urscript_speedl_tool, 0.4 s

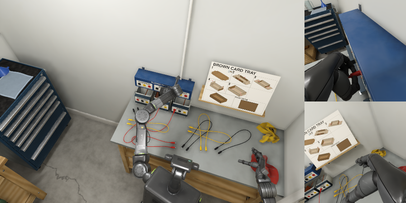R 535 1228 512, -53 42 73, 81 0 59, 96, tips 15 -12 123, 21 106 124, 4 106 125, -13 107 122, -28 104 102. L 100 1374 1086, 19 91 37, 94 -7 -32, 0, tips 15 -36 105, 18 -57 108, 6 -45 63, -10 -43 56, -22 -42 51. Base. Camera 1602, -1 81 59, 100 1 0

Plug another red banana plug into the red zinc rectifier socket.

speedl(in_tool([0.000, 0.001, 0.000, 0.00, 0.00, 0.00]), a=5) # right
rq_move(0) # right
set_thumb([0.000, 0.000, 0.000]) # right
set_index([0.000, 0.000, 0.000]) # right
set_middle([0.000, 0.000, 0.000]) # right
set_ring([0.000, 0.000, 0.000]) # right
set_little([0.000, 0.000, 0.000]) # right
speedl(in_tool([0.000, 0.000, 0.001, 0.00, 0.00, 0.00]), a=5) # left
rq_move(237) # left
set_thumb([-0.004, 0.030, 0.008]) # left
set_index([-0.004, -0.032, 0.007]) # left
set_middle([0.000, 0.000, 0.002]) # left
set_ring([0.000, 0.000, 0.000]) # left
set_little([0.000, 0.000, 0.000]) # left
set_base([-0.001, 0.000, 0.001])
